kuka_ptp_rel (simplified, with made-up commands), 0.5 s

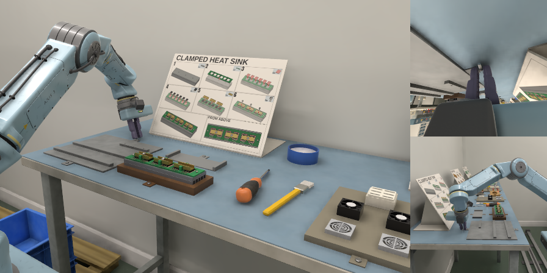R joints -10 50 19 68 -60 93 -74, 651 148 12, -5 -34 -94, 99 -17 1, 8. Torso joints 356. Base. Camera -156 -639 335, 81 52 -28, 54 -84 2

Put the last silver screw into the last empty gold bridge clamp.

PTP_REL {A1 -0.35, A2 -1.28, A3 -0.55, A4 -1.56, A5 -0.24, A6 3.12, A7 -2.55}
GRIP(5.4)
